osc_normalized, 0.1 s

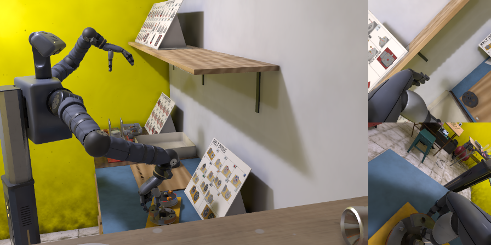R 268 -535 868, 12 -5 -99, -89 44 -13, 13, tips 16 26 125, 15 64 126, 7 45 63, -10 43 55, -22 42 50. L 470 71 1373, 25 -6 -97, -85 46 -24, 96, tips 15 12 123, 21 -106 124, 4 -106 125, -13 -107 122, -28 -104 102. Camera -460 -1789 1609, 56 79 -26, 81 -58 -1

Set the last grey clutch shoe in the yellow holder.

[0.002, 0.006, -0.015, 0.003, 0.007, 0.008, 1.00, 0.000, 0.000, 0.000, 0.000, 0.000, 0.000, 0.000, 0.000, 0.000, 0.000, 0.000, 0.000, 0.000, 0.000, 0.000, 0.000, 0.000, 0.000, 0.000, 0.000, 0.000, -1.00, 0.000, 0.000, 0.000, 0.000, 0.000, 0.000, 0.000, 0.000, 0.000, 0.000, 0.000, 0.000, 0.000, 0.000, 0.000]
